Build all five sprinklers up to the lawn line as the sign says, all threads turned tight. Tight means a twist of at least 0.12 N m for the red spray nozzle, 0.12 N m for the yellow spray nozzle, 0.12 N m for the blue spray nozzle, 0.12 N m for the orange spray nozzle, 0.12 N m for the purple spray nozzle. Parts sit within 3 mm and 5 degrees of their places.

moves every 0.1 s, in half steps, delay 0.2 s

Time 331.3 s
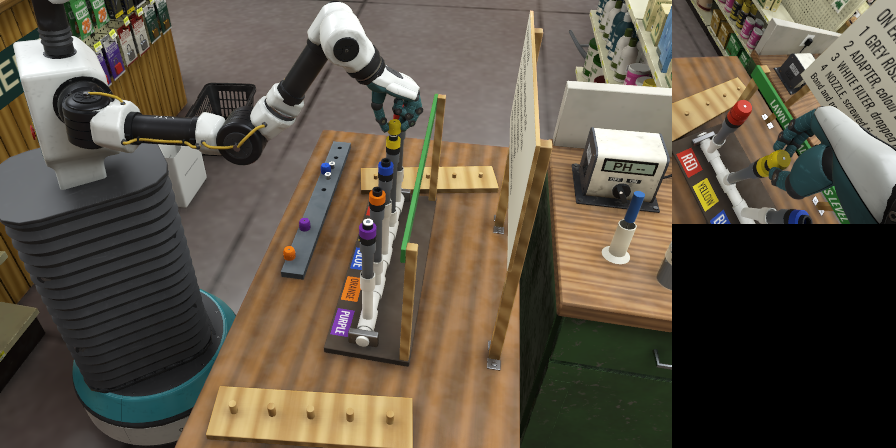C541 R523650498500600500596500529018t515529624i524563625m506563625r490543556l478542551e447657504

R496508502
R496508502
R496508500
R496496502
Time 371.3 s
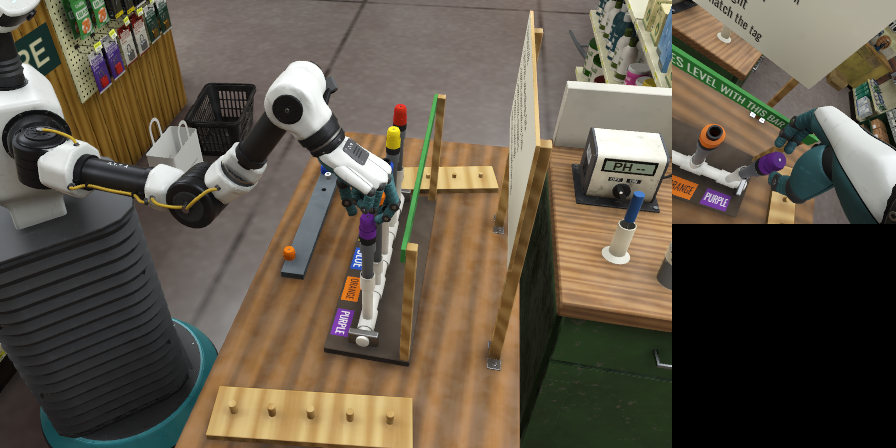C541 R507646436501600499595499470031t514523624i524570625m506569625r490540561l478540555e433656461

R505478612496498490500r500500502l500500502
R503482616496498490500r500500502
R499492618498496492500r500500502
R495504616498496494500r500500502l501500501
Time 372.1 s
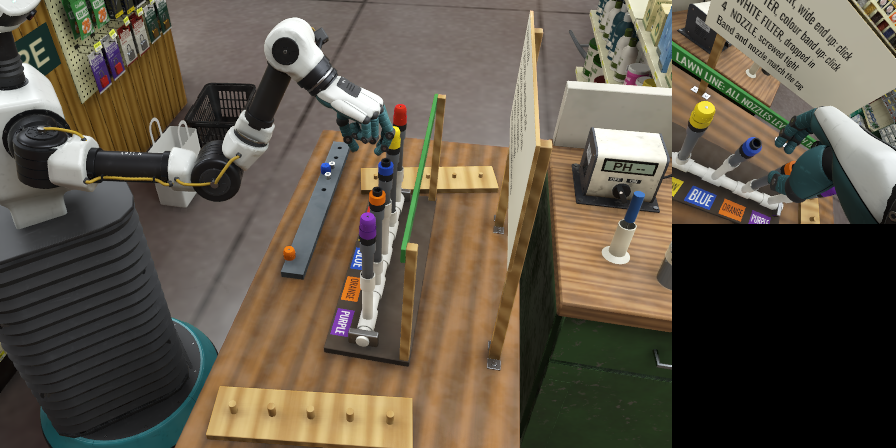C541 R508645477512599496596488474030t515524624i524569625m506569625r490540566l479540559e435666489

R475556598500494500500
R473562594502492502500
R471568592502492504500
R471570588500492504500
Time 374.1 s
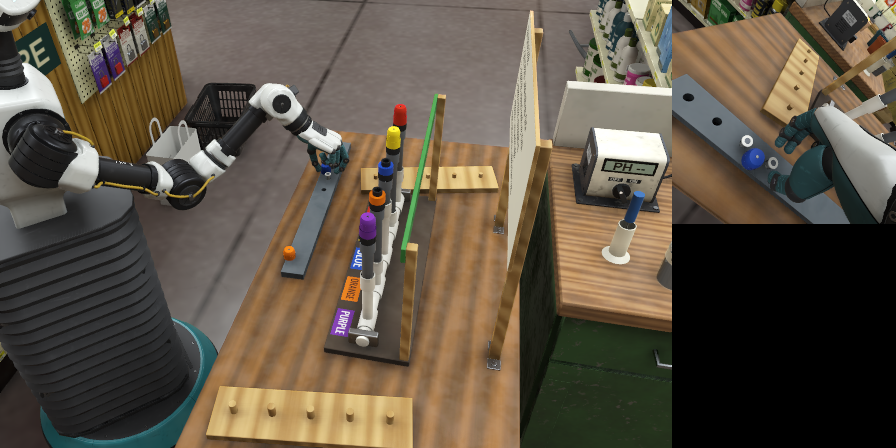C541 R487713553500600500600500493030t515524624i524569625m506569625r490540566l479539560e399704529

hold
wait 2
R500496500
hold
hold
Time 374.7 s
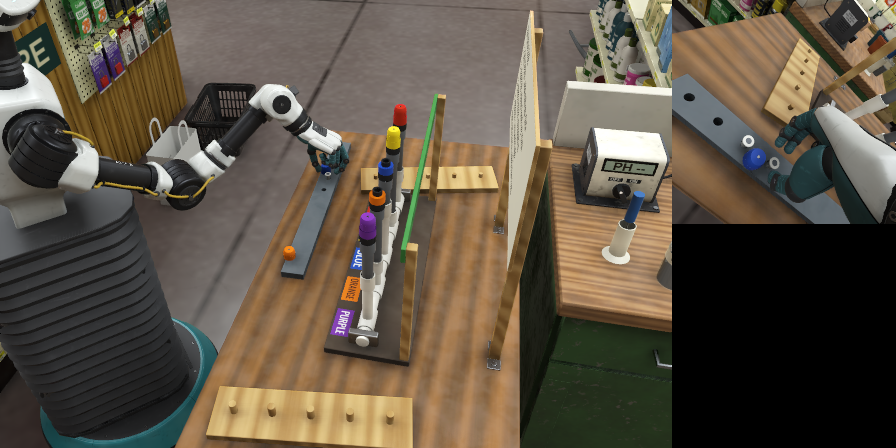C541 R488713553500600500600500493030t515524624i524569625m506569625r490540566l479539560e399704529

hold
R496506500t500504500i500496500m500495500
R494514500
R494518500t500504500i500496500m500495500
R496512500t500503500i500496500m500495500
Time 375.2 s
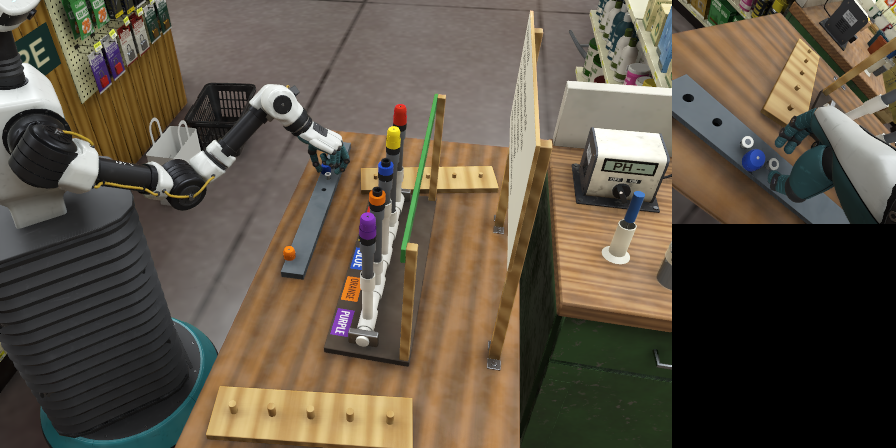C541 R488714553500600500600500493025t515526624i524567625m506567625r490540566l479539560e399705528

R496508500t500503500i500496500m500495500
R498504500t500503500i500496500m500495500
Rt500503500i500496500m500495500
R498498500t500503500i500496500m500495500
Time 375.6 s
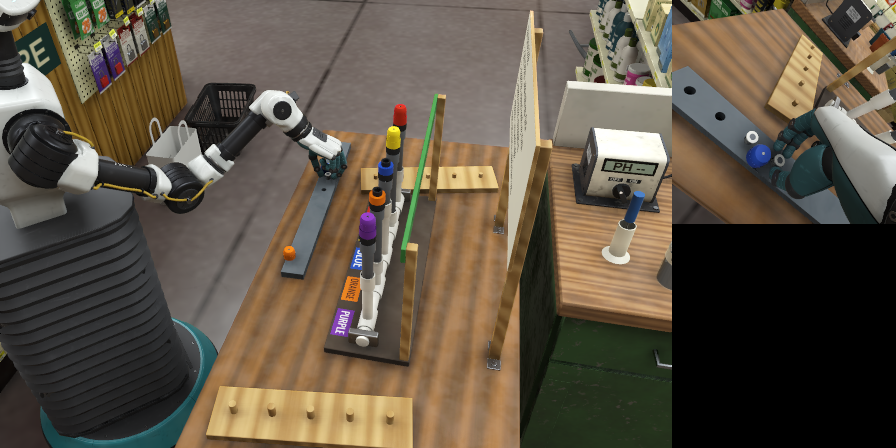C541 R487717553500600500600500493016t515530624i524562625m506560625r490540566l479539560e398706528

Rt500504500i500496500m500495500
Rt500499500i500496500m500499499
Ri500495500m500500499
Ri499495500
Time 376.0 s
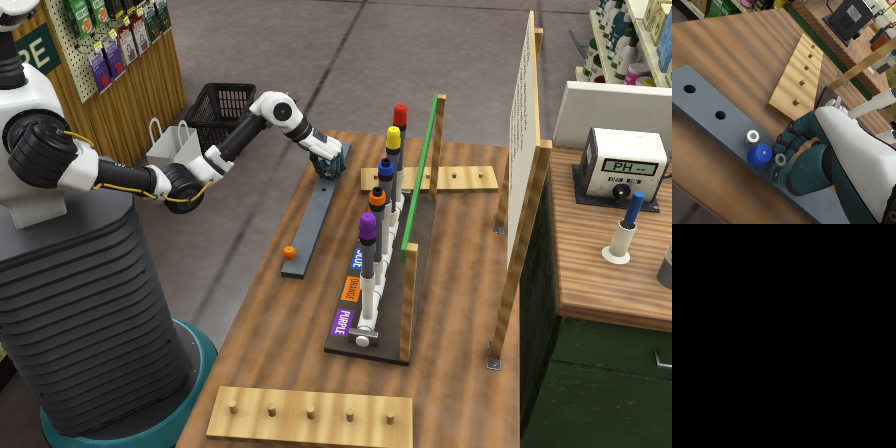C541 R487717553500600500600500493009t515532624i524558625m506556626r490540566l479539560e398706528

Ri499495500
Rt500505499i499499499m500499499
Rt501507499r500501498l500500498
R498490502t501507499m500498500r500500497
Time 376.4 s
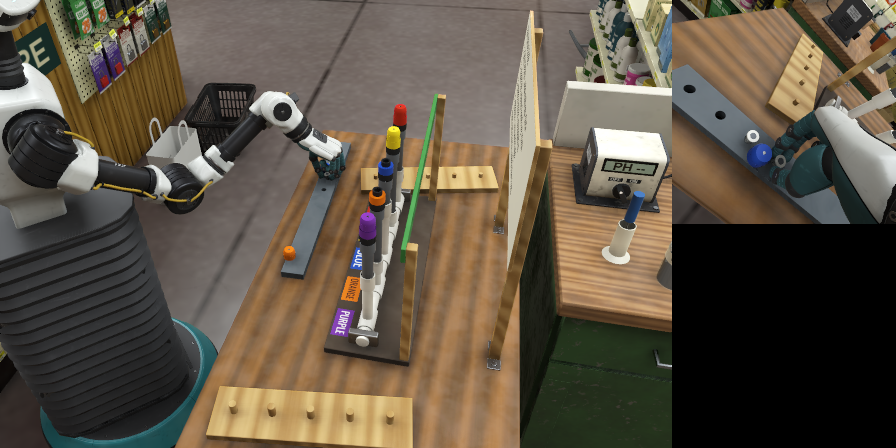C541 R487717553500600500600499493009t515530624i524553626m506556625r490540566l479539560e398706528

R498478502i500498499r500500497l500500497
R498462498t500503499r500500497
R500454492500498500500m500497499r500501498l500501498
R506442478
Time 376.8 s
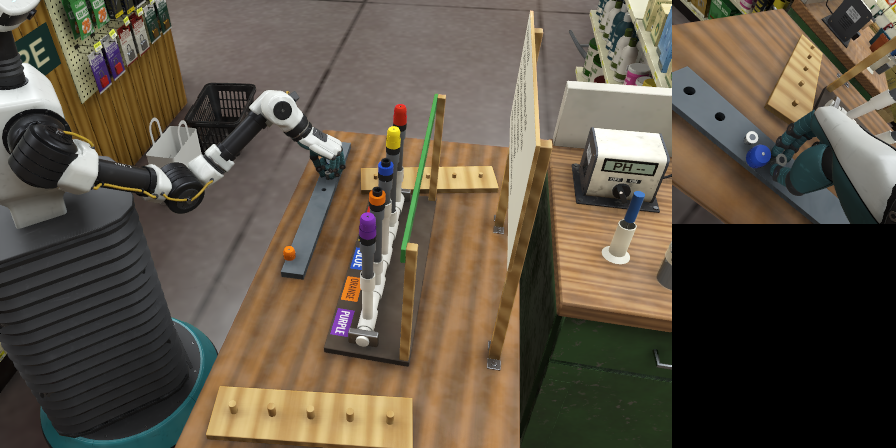C541 R487715553501600500600499493007t515533624i524555625m506556625r490540563l479539557e399705528

R511430460500498498500
R517420446
R521414436500500496500
R523410432500498496500
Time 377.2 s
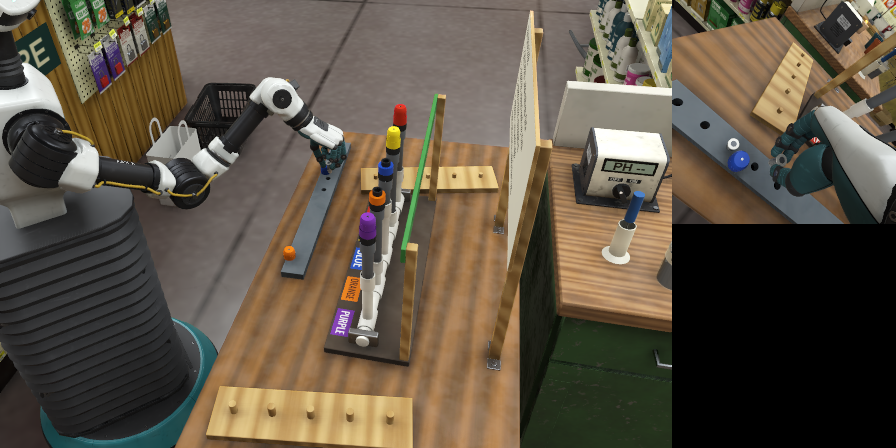C541 R490703547501600500600499495006t515533624i524554625m507555625r490541561l478540555e405701526

R523410428500498496500
R523414428500498496500
R523414428
R523414426498498496500
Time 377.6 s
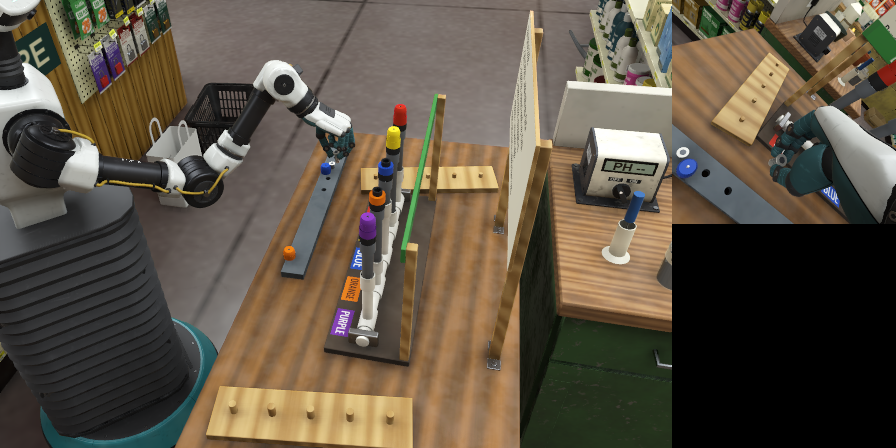C541 R495686533504600500600496496006t515533624i524554625m507555625r490541561l478540555e417693518

R523414424
R523420424500500498500
R523418420
R521422420
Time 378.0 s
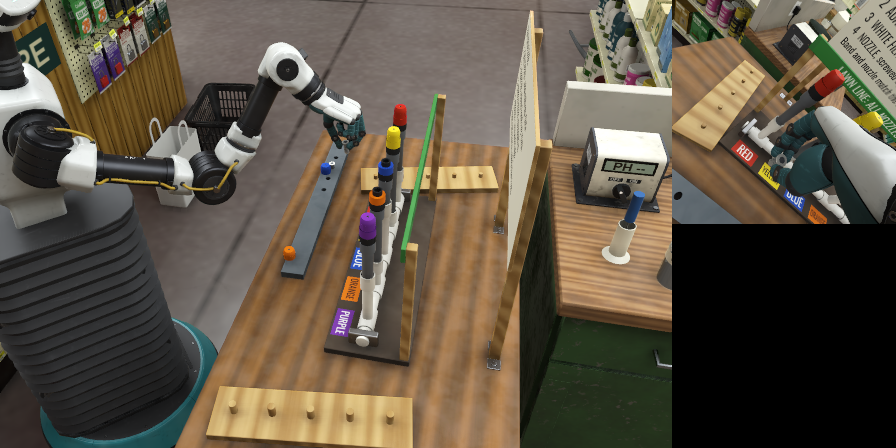C541 R501670518505600499600494497006t515533624i524554625m507555625r490541561l478540555e427682508

R521424416
R521428414500500502500
R519436410
R517442404500502502500
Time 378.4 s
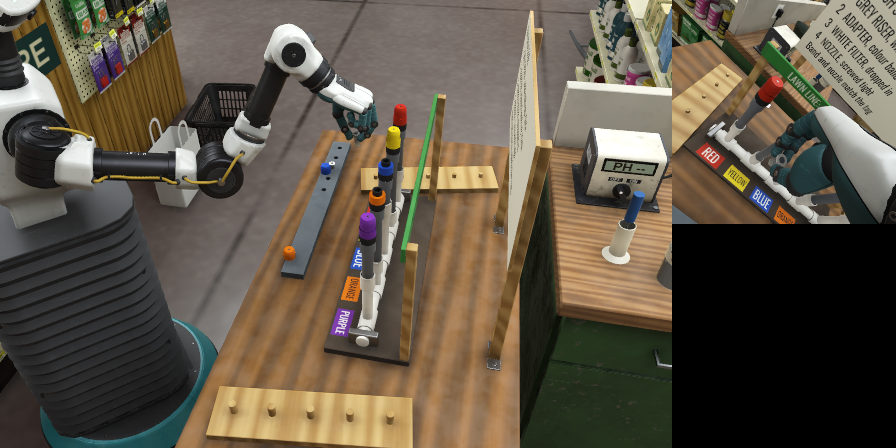C541 R507653499505600500600495496006t515533624i524554625m507555625r490541561l478540555e433669497

R515452398
R511464394500502502500
R509478390500502502500
R505488392500502502500
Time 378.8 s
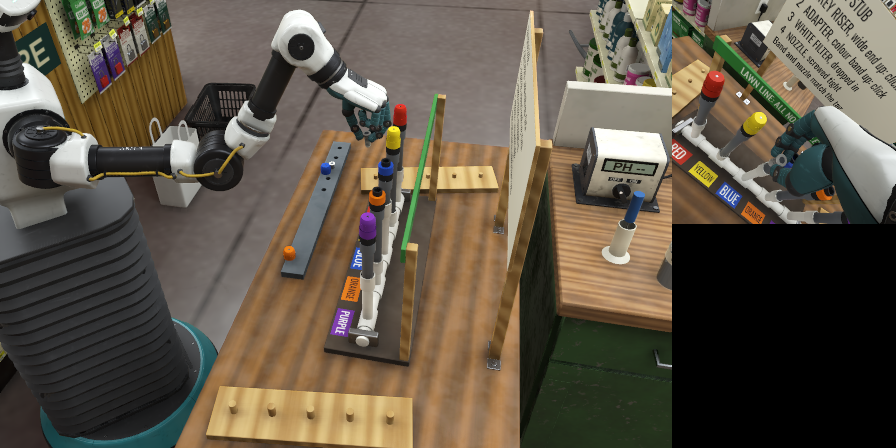C541 R510645481503600500600497496006t515533624i524554625m507555625r490541561l478540555e436657485

R503498398498502502500
R501506418498502502500
R501512444500500502500
R500512470
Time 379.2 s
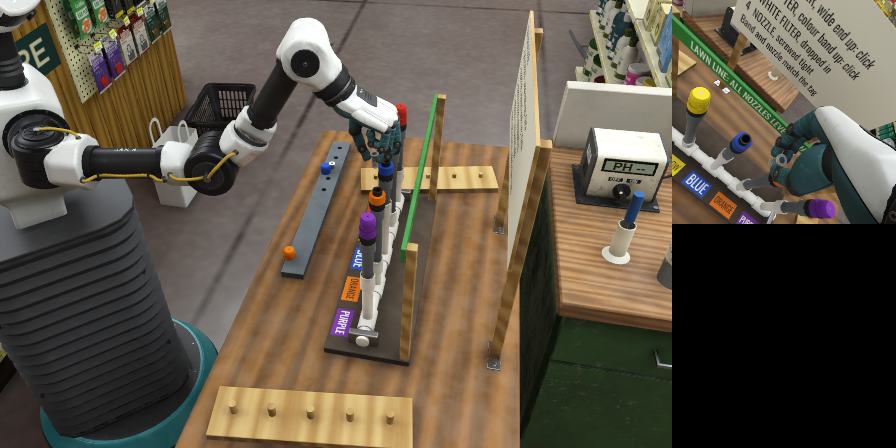C541 R512643459501600500600499494006t515533624i524554625m507555625r490541561l478540555e436652474

hold
hold
hold
hold
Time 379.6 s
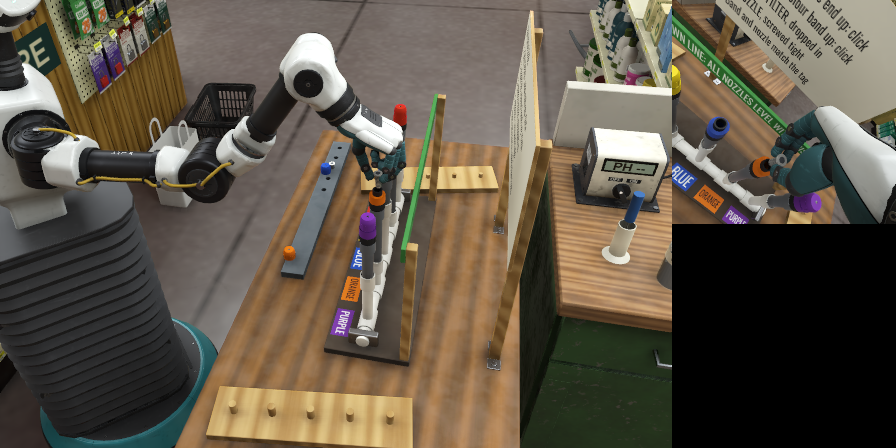C541 R513646454500600500600500495006t515533624i524554625m507555625r490541561l478540555e435653471

hold
R494498500
hold
hold
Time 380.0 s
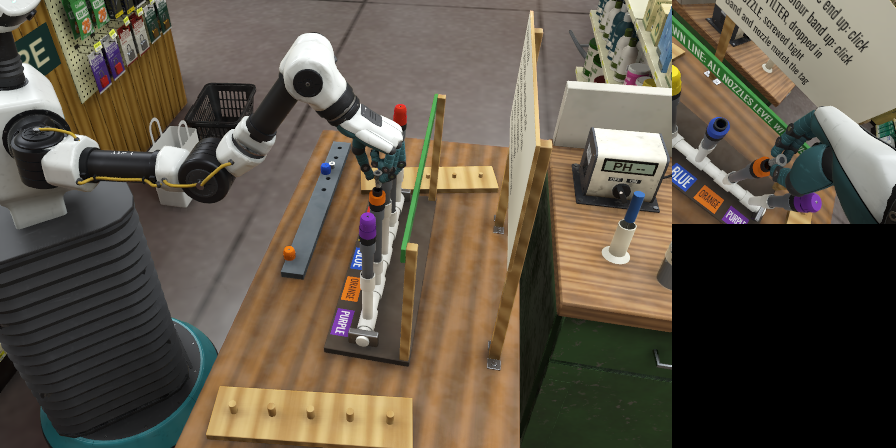C541 R513646454500600500600500495006t515533624i524554625m507555625r490541561l478540555e435653471

hold
R496498500
R496500500
R496504500
R496506500
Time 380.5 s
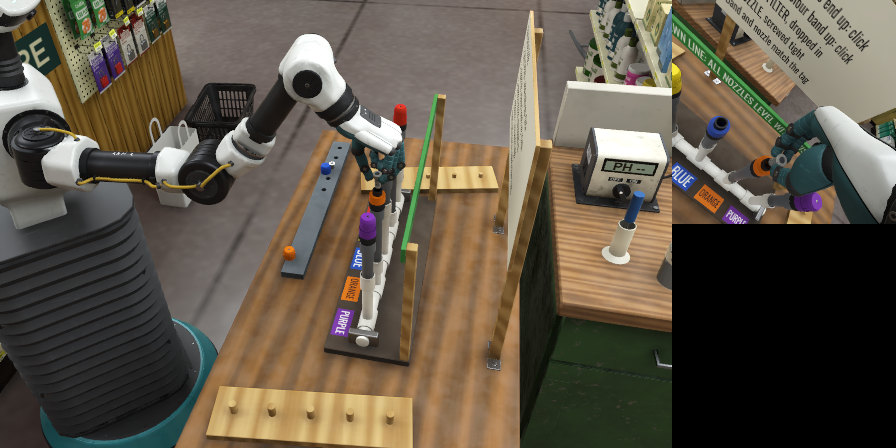C541 R513647453500600500600500495006t515533624i524554625m507555625r490541561l478540555e435654470

R496508500
R496508502
R498508502
R498508502
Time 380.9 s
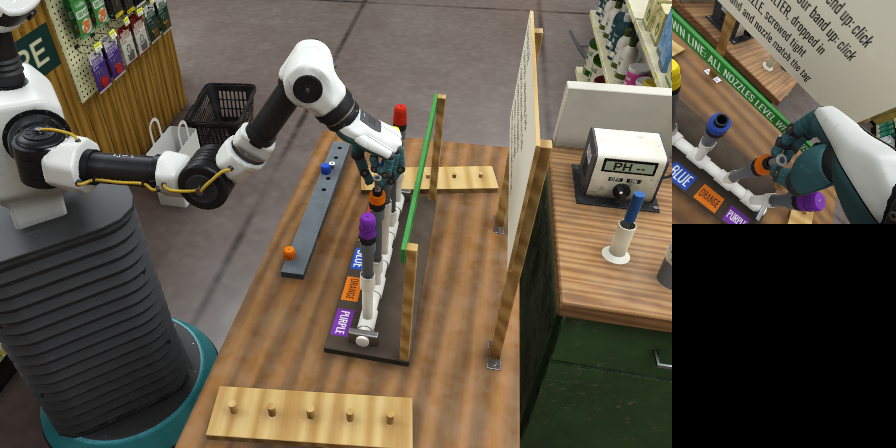C541 R513649453500600500600500495006t515533624i524554625m507555625r490541561l478540555e435656469

R500508502
R500508504
R498504502
R498500502
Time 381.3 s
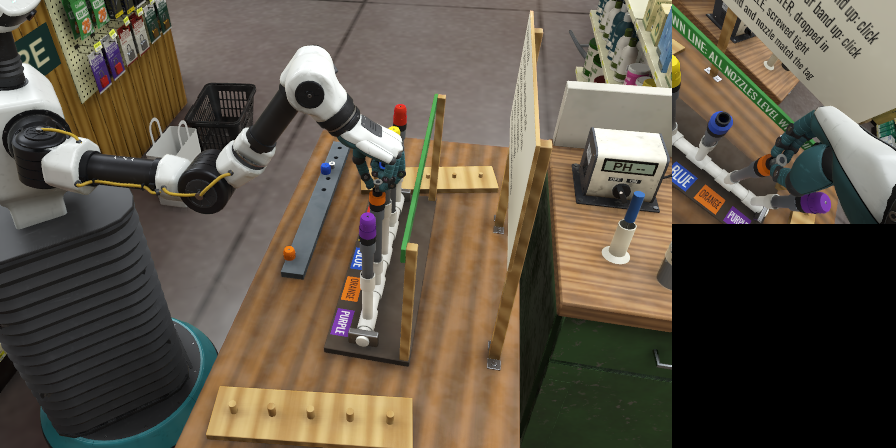C541 R513651454500600500600500495006t515533624i524554625m507554625r490541561l478540555e435658469

hold
hold
R496496502i500499500
Rt500502500m500499500
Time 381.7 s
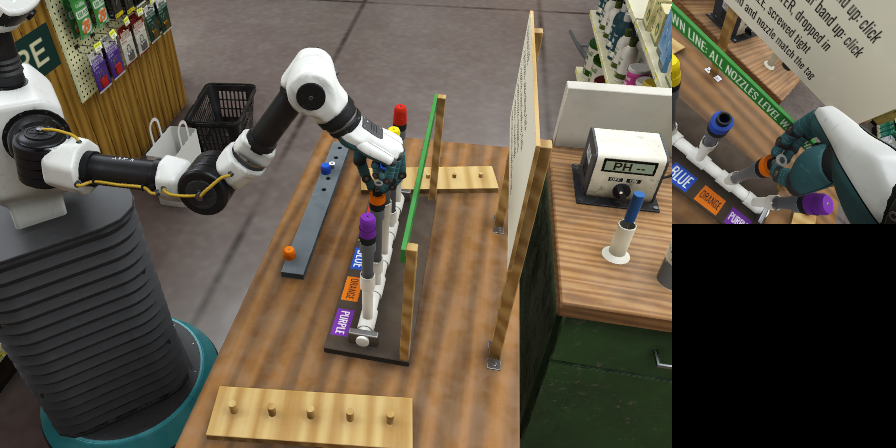C541 R513651454500600500600500495006t515533624i524554625m507554625r490541561l478540555e435658469

R494494502t500499500i500501500m500501500
Rt500497500i500503500m500503500
Rt500496500i500505500m500505500
Rt500488500i500515500m500516500r500500502l500500501
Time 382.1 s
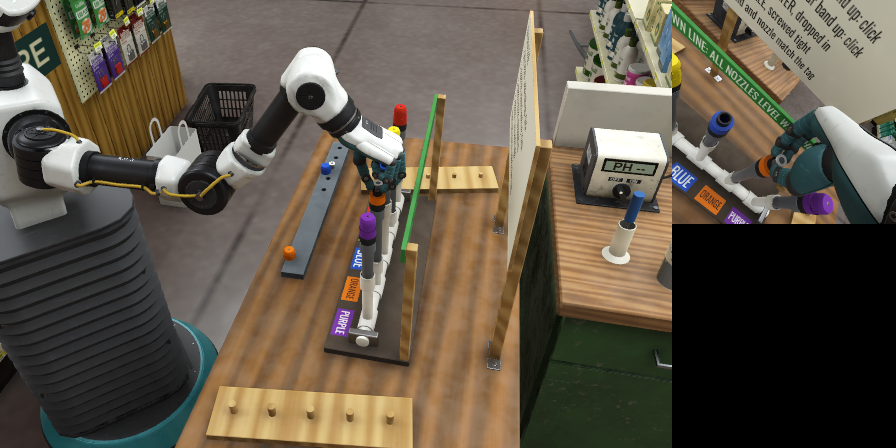C541 R513651454500600500600500495009t515531624i524555625m507555625r490541561l478540555e435658469

R496494500t500489500i500517500m500517500l500499502
R496492500r500500502l501499503
R496482502r500500502
R492470506500500498500r500500502l500500502
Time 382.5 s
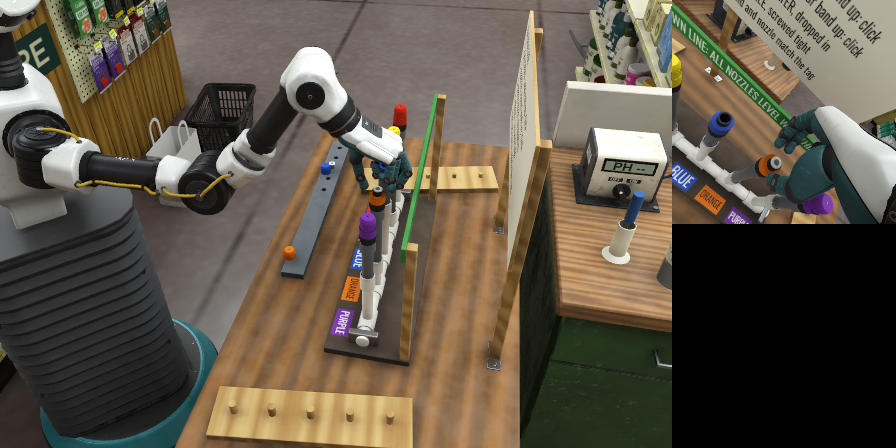C541 R513651454500600500600500495037t515520624i524572625m507573625r490541563l479539557e435658469

R484466512498500492500r500500502
R474470518498500486500l500500501
R466480524498500482500
R460490531500500482500
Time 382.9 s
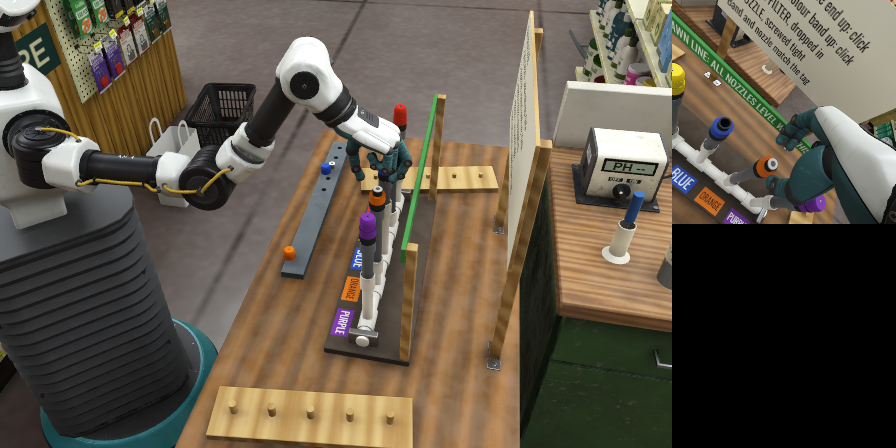C541 R510645456507600499600493495040t515519624i524574625m507574625r490541566l479539559e435658469

R456516539500500484500
R457540545500500488500
R459568549500502496500
R461586549
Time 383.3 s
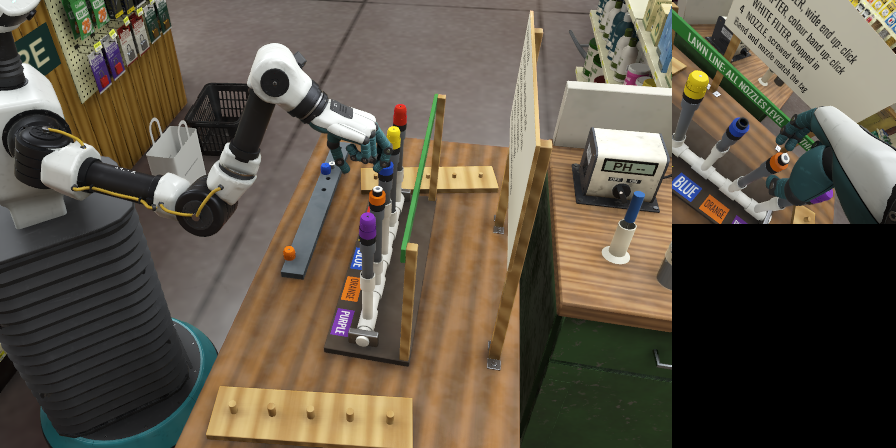C541 R504649463517599498598483494040t515519624i524574625m507574625r490541566l479539560e431672462

R461596547502504504500
R459596545502504506500
R453594541502506508500
R444592537502508510500
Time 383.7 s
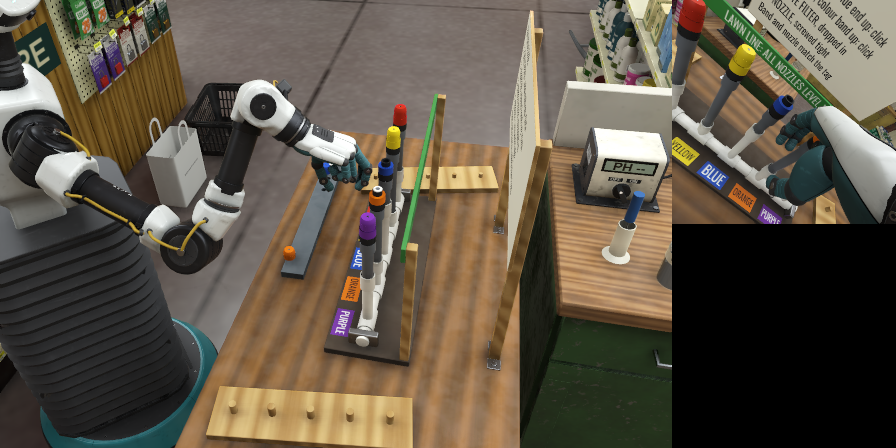C541 R496668472515599498598485492040t515519624i524574625m507574625r490541566l479539560e421687453

R436588531502510510500
R430584525502510510500
R424582521502510512500
R424580519502510512500
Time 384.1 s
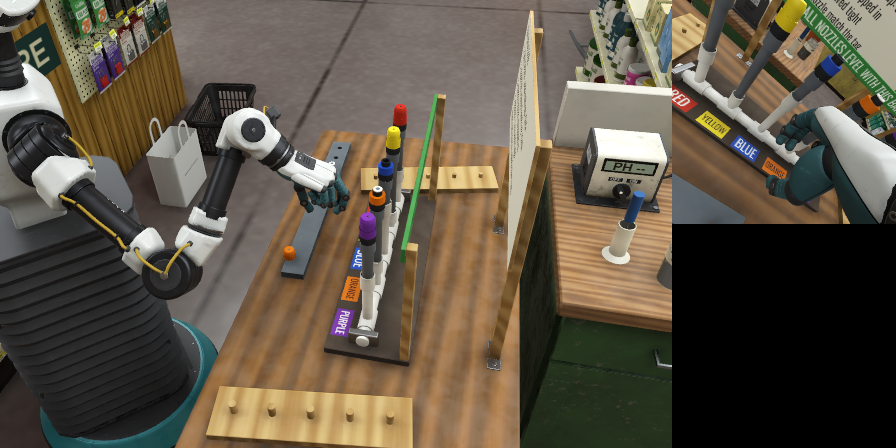C541 R483687478509600499598491485040t515519624i524574625m507574625r490541566l479539560e411697445

R430580517502510512500
R440578515502510510500
R460564511
R476548508500504504500
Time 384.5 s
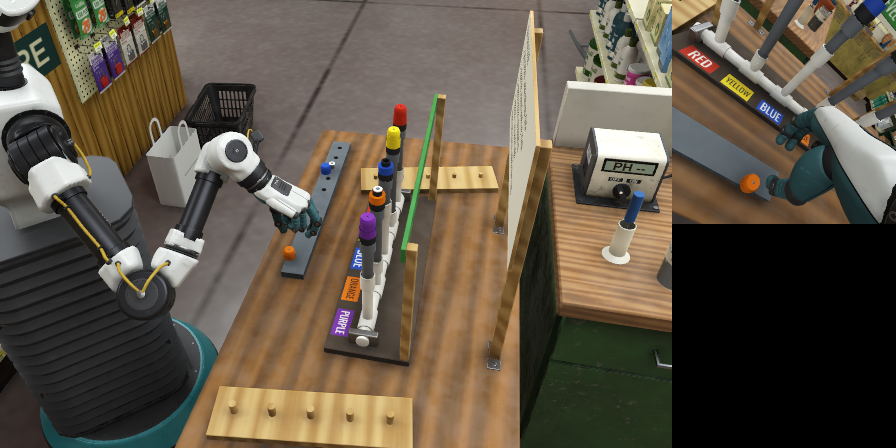C541 R469703481502600500598498478040t515519624i524574625m507574625r490541566l479539560e400702437

R492524504
hold
hold
hold
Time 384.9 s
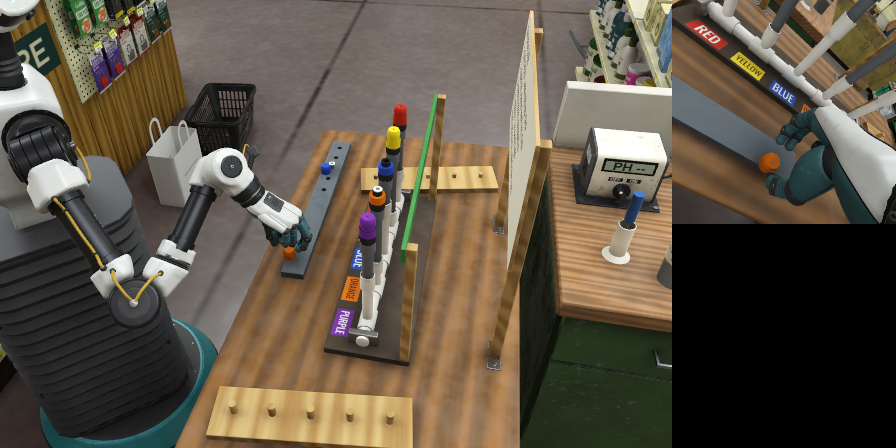C541 R466711481500600500597500476040t515519624i524574625m507574625r490541566l479539560e396707438

hold
hold
R498496504
R500496506
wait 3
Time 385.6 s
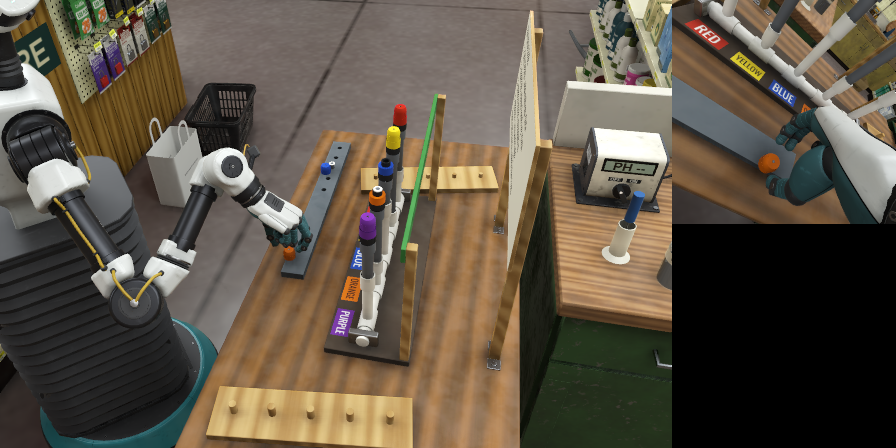C541 R467710481500600500597500477040t515519624i524574625m507574625r490541566l479539560e396708440

R498510500t500505500i500496500m500496500
R498522500
R498526502i500496500m500496500
R498520502t500504500i500496500m500496500
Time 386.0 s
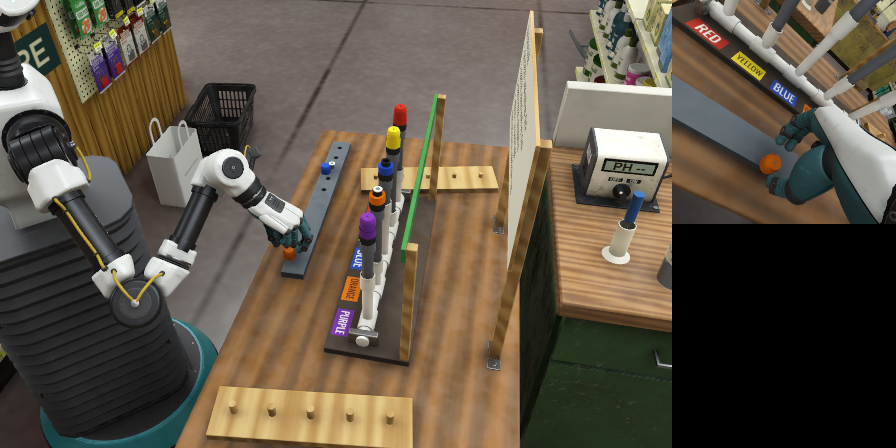C541 R467713481500600500597500477033t515522624i524571625m507571625r490541566l479539560e395708439

R498512504i500496500m500496500
R498506502t500504500i500496500m500496500
Rt500504500i500496500m500496500
R498498502t500504500i500496500m500496500
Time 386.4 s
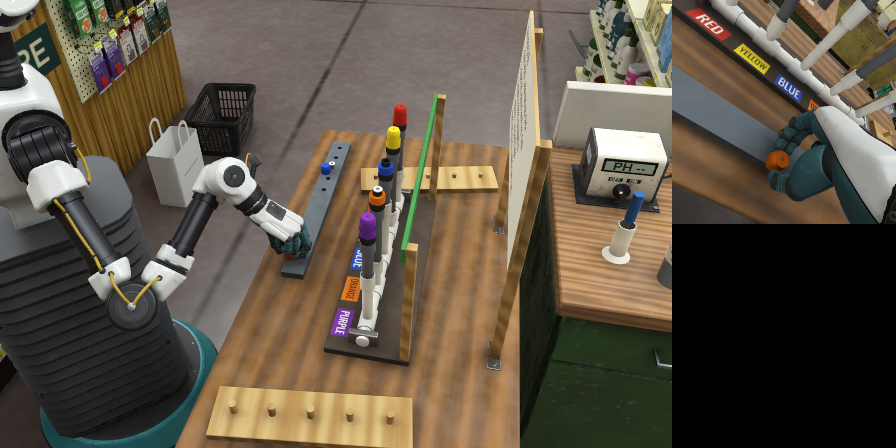C541 R467716481500600500597500477025t515526624i524566625m507566625r490541566l479539560e392711440

Rt500501500i499496500m500496500
Rt500501500i499500500m499500500
R498498502t501507498i499499499m500499499r500500499l500500499
Rt501512497i499497499m500497498r500500497l501500497
